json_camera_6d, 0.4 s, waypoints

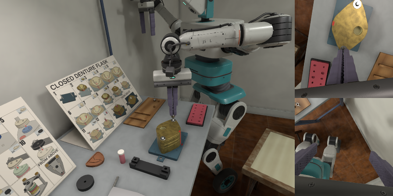R 4 -404 1122, 9 88 46, -41 -39 83, 128. L 99 53 710, 9 88 46, -100 7 6, 3. Base. Camera 497, -9 -88 -46
{"right": {"position": [0.004, -0.404, 1.122], "rotation": [-0.908, 0.265, -0.325, -0.409, -0.388, 0.826], "gripper": 0.128}, "left": {"position": [0.099, 0.053, 0.710], "rotation": [-0.021, 0.468, -0.883, -0.996, 0.071, 0.061], "gripper": 0.003}, "base": [0.000, 0.000, 0.000]}

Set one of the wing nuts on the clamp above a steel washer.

{"right": {"position": [0.004, -0.405, 1.122], "rotation": [-0.908, 0.266, -0.325, -0.409, -0.388, 0.826], "gripper": 0.128}, "left": {"position": [0.100, 0.056, 0.708], "rotation": [-0.016, 0.462, -0.887, -0.996, 0.074, 0.057], "gripper": 0.000}, "base": [0.000, 0.000, 0.000]}
